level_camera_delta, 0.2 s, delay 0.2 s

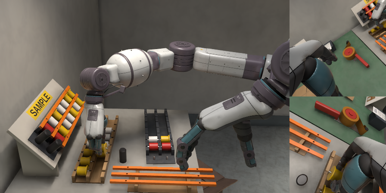R -162 631 920, 3 97 25, -13 26 -96, 14, tips 21 33 153, 23 81 155, 9 54 83. L 157 392 524, 0 100 0, 100 0 -4, 119, tips 22 14 152, 30 -130 154, 6 -130 154. Base. Camera 726, 0 42 91, 100 0 0

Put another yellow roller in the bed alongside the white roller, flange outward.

R536496537503562499486t501507499i501493498m500500496 L500500501500500500500 B500500500
